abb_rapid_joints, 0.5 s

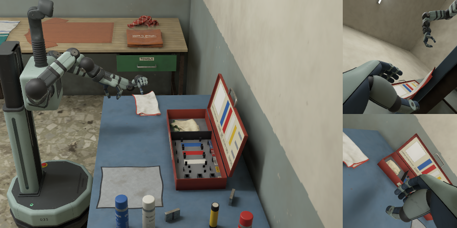R joints 166 59 58 115 80 -15 -36, 439 -295 210, 8 2 -100, 100 0 8, 27, tips 13 20 104, 17 59 105, 3 59 105, -11 59 102. L joints 58 30 105 37 -57 -81 -59, 584 154 9, 14 -94 -31, -5 30 -95, 61, tips 12 -2 105, 18 -76 106, 3 -76 105, -11 -77 102. Torso joints 555. Base. Camera 556 -1992 1132, 8 85 -52, 100 -8 3
T_ROB_R: MoveAbsJ [165.6,58.5,58.2,115.0,80.1,-14.6,-36.5], vmax, fine, tool0;
T_ROB_R: g_MoveTo 26.6;
T_ROB_R: Set_thumb [12.8,19.8,104.5];
T_ROB_R: Set_index [17.3,59.0,105.1];
T_ROB_R: Set_middle [3.3,59.0,105.3];
T_ROB_R: Set_ring [-10.8,59.1,102.5];
T_ROB_L: MoveAbsJ [57.7,29.8,105.0,36.6,-56.9,-80.6,-59.5], vmax, fine, tool0;
T_ROB_L: g_MoveTo 61.1;
T_ROB_L: Set_thumb [12.5,-2.4,104.5];
T_ROB_L: Set_index [17.8,-76.1,105.6];
T_ROB_L: Set_middle [3.3,-76.2,105.2];
T_ROB_L: Set_ring [-10.6,-76.9,102.0];
Set_torso [555.1];
Set_base [0.0,0.0,0.0];

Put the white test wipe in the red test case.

T_ROB_R: g_MoveTo 26.5;
T_ROB_R: Set_thumb [12.8,19.9,104.5];
T_ROB_R: Set_index [17.4,59.6,105.1];
T_ROB_R: Set_middle [3.3,58.9,105.4];
T_ROB_R: Set_ring [-10.9,58.7,102.6];
T_ROB_L: MoveAbsJ [58.3,28.9,102.3,37.0,-58.1,-78.1,-59.5], vmax, fine, tool0;
T_ROB_L: g_MoveTo 60.9;
T_ROB_L: Set_index [17.8,-75.9,105.6];
T_ROB_L: Set_middle [3.3,-75.9,105.2];
T_ROB_L: Set_ring [-10.6,-77.1,102.0];
